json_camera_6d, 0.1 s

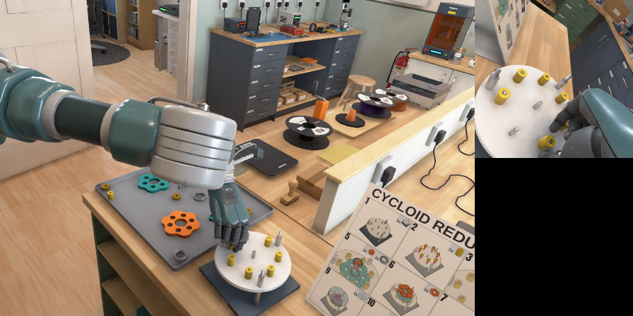R -13 187 793, -12 87 49, 43 48 -76, 15, tips 15 26 125, 15 68 125, 6 44 73, -10 39 65, -22 39 59. Base. Camera 659, 12 -85 -51
{"arm": {"position": [-0.013, 0.187, 0.793], "rotation": [0.894, -0.123, 0.431, 0.433, 0.484, -0.760], "gripper": 0.015, "thumb": [0.015, 0.026, 0.125], "index": [0.015, 0.068, 0.125], "middle": [0.006, 0.044, 0.073], "ring": [-0.010, 0.039, 0.065], "little": [-0.022, 0.039, 0.059]}, "base": [0.000, 0.000, 0.000]}

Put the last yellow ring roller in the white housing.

{"arm": {"position": [-0.013, 0.181, 0.791], "rotation": [0.894, -0.123, 0.431, 0.433, 0.484, -0.760], "gripper": 0.015, "thumb": [0.015, 0.026, 0.125], "index": [0.015, 0.068, 0.125], "middle": [0.006, 0.044, 0.074], "ring": [-0.010, 0.040, 0.065], "little": [-0.022, 0.039, 0.059]}, "base": [0.000, 0.000, 0.000]}
